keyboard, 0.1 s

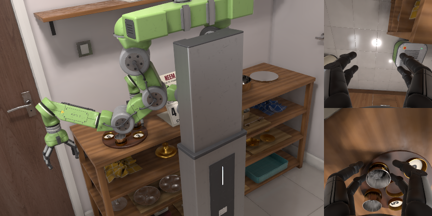R -212 833 1527, 0 100 0, 12 0 -99, 66, tips 18 -41 146, 18 42 147, -18 34 147, -18 -34 147. L -513 762 1104, 0 100 -1, 83 0 55, 99, tips 18 58 147, 18 -58 147, -18 -58 146, -18 58 146. Base. Camera 883, -4 45 89, 100 9 0

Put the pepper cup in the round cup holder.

R> z2 thumb 0 -2 0 index 0 1 0 middle 0 16 3 ring 0 -16 3
